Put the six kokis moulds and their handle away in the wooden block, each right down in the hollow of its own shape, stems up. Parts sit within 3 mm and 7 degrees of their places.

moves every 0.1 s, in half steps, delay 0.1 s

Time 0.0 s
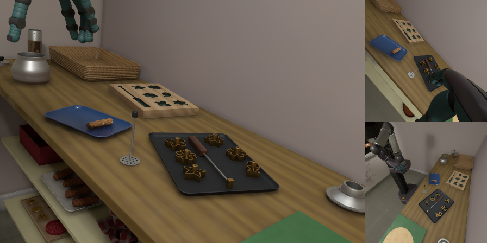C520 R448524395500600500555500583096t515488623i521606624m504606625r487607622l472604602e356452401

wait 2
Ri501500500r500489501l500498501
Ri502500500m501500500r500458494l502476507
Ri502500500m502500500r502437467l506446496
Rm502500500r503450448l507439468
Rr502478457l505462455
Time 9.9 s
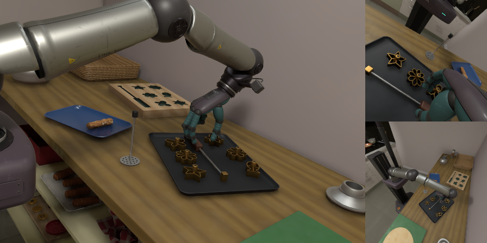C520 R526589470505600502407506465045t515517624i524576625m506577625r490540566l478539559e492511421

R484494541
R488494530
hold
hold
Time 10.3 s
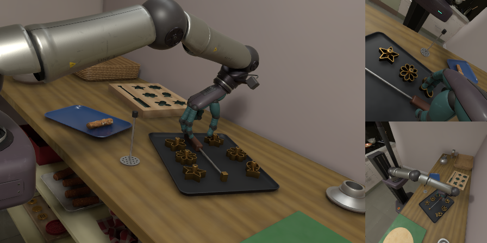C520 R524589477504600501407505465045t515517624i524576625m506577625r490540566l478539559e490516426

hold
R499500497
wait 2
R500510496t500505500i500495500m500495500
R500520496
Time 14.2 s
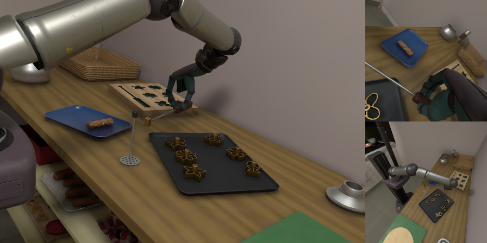C520 R507578503502600500413502549017t515530624i523562625m507562625r490543555l478542550e485501422

R476498534504550501500
R476498534502550501500
R474496533502548501500
R475496531504548501500
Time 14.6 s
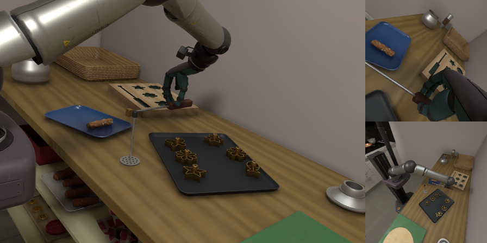C520 R503578509501600500430500572017t515530624i523562625m507562625r490543555l478542550e483495420

R475496531504548501500
R475496531504550500500
R474498533503550499500
R474498533503550499500
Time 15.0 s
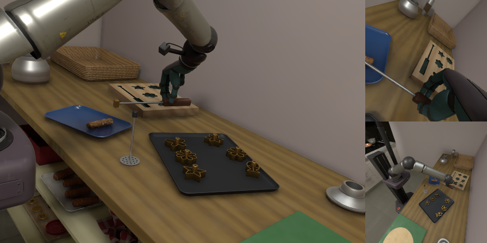C520 R499578514500600501449499586017t515530624i523562625m507562625r490543555l478542550e478489420

R474496533504550500500
R477496532504550500500
R477496532504550500500
R474498533503548499500
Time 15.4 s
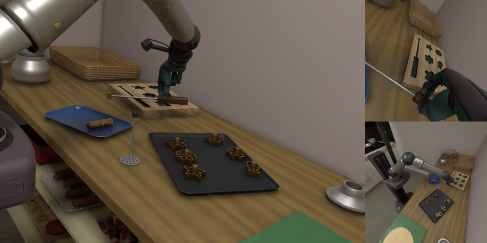C520 R495578520501600503476498597017t515530624i523562625m507562625r490543555l478542550e471484422

R474498533503548499500t502517495i500492498m499492497
R474498533503550499500
R474496533503550499500
R474498535503550499500
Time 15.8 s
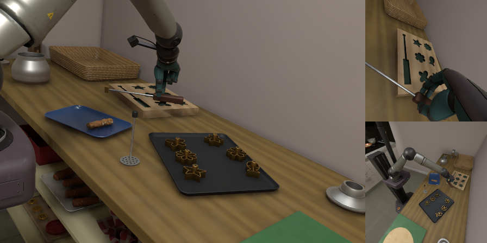C520 R491578526502600503507496600017t516530624i524562625m506562625r490543555l478542550e460481428

R473496537503550499500
R473498537503550499500
R473498537503550497500
R473498537503550497500
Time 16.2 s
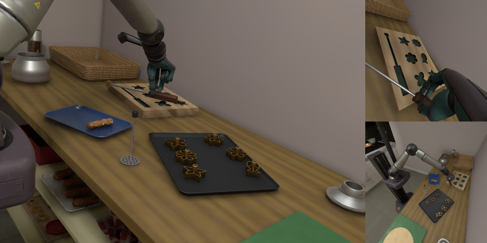C520 R487578532503600504535495594017t516530624i525562625m506562625r490543555l478542550e443481437

R470496538501550496500
R470498540501550496500
R469498542501550496500
R468500543503550497500
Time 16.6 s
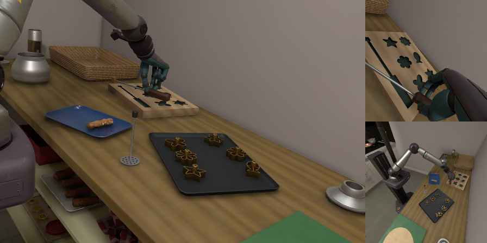C520 R482579539505600503560494580017t516530624i525562625m506562625r490543555l478542550e422489447

R467502545503548497500
R463506550501542496500e443604542
R459512555501532498500
R462526549501520498500
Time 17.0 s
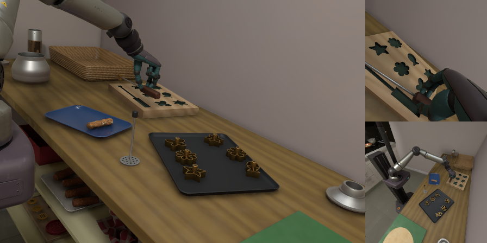C520 R477579546508600503579492561017t516530624i525562625m506562625r490543555l478542550e408503454

R470536538
R483530521
hold
hold
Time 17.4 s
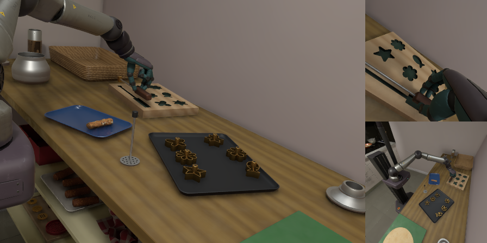C520 R471584554509600502584492554017t516530624i525562625m506562625r490543555l478542550e406515458

hold
R499498497
hold
R501500498
R501504498
R503508497
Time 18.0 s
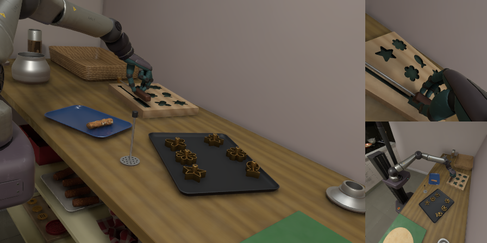C520 R471585554509600502584491554017t516530624i525562625m506562625r490543555l478542550e406516458

R503510497501500498500
R505512498
R503512497
R501512496
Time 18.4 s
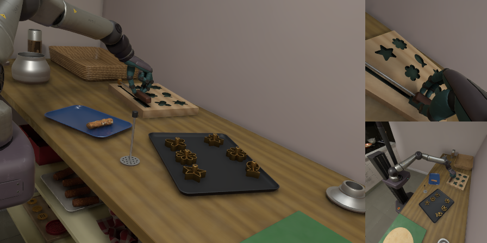C520 R472587555509600502584491554017t516530624i525562625m506562625r490543555l478542550e406517458

R500512496
R496510494503502499500
R494506493502502501500
R497506497498500506500
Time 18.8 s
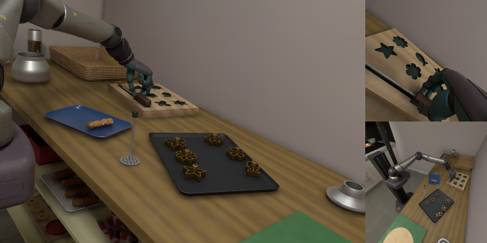C520 R472589554510600502584491554017t516530624i525562625m506562625r490543555l478542550e406518459

R501506498494500510500
R506508500492500514500
R508508501492500516500
R506508500494500515500
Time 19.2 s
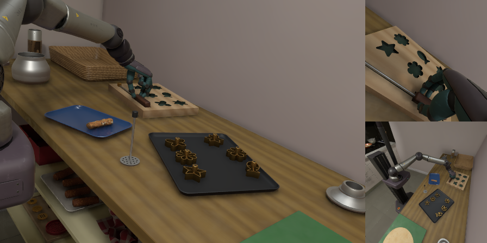C520 R472591554505600500584495554017t516530624i525562625m506562625r490543555l478542550e409519459

R504506500495500513500
hold
hold
hold
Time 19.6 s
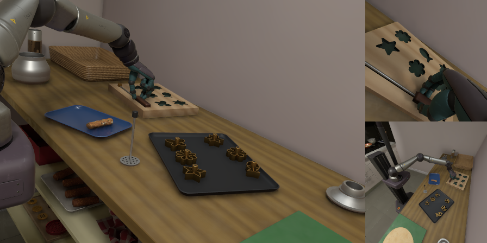C520 R472592555498600497584503554017t516530624i525562625m506562625r490543555l478542550e415519460

Rt502516495m499493497
Rt501508498i499496499m500497499
Rt500499500i500501500m501500500
Rt500498500i500502500m500502500
Rt500496500i500504500m500504500
Rt500489500i500513500m499512500r500498502l500499502
Rt500487500i500517500m500513500r500499504l500499503
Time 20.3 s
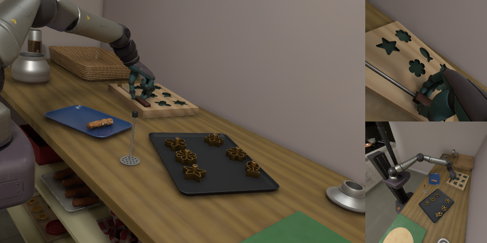C520 R472592555497600497584504554022t516527624i524563625m506564625r490543555l478542550e415519460

R501498496t500492500i500518500r500498507l501498506
Ri499513499l501499503
Rt500501500m500501500r500500503
R501494496r500500502l500500502
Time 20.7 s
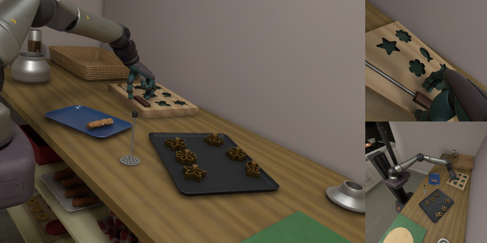C520 R472592555497600497584504554048t515516624i524581625m506577625r490541562l478540556e415519460

R502474494i500497501r500500502
R507450488i500494501r500500502
R526428465500504500500i500493501r500500502l500500502
R550424438501508498500
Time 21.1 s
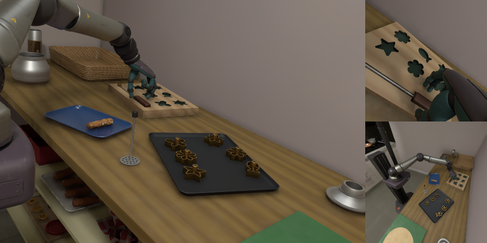C520 R473590554497600497584504554047t515517624i523581625m506577625r490541564l478540557e415517460

R575440411501512498500r500499501
R588460395503512497500e493432474
R593480386501514498500l501499501
R595490382501514496500
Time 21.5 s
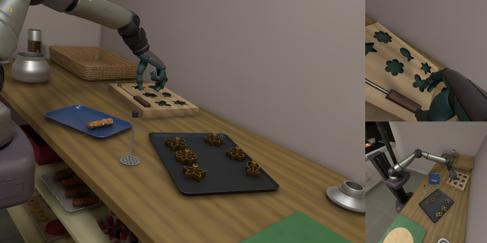C520 R483579543498600498587503549045t515517625i523577625m506577625r490540566l478540559e414505456

R595494382501516496500
R597496383501516496500
R597498383501516496500
R596498385501516496500
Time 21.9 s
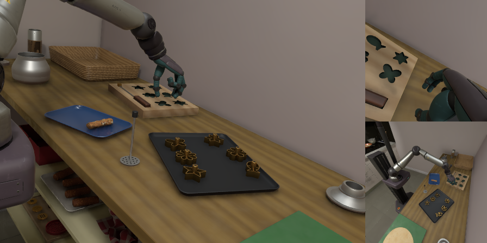C520 R499578524499600499591501542045t515517625i523577625m506577625r490540566l479539560e416497451

R594498384501516496500
R594498384501516496500
R595498382501516496500e547478484
R595498382501516496500
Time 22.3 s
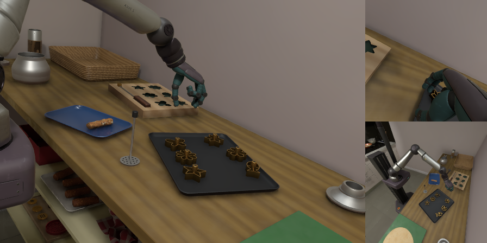C520 R515578506501600500594499533045t515517625i523577625m506577625r490540566l479539560e423491448

R596498385501516496500
R596498385501516496500
R596500385501516496500
R595500382501516496500
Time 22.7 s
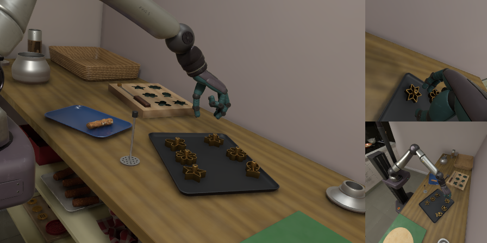C520 R531578488503600500597497525045t515517625i523577625m506577625r490540566l479539560e432487445

R595500382501516496500
R594504384501514496500
R593514388501514498500
R586526394501512498500
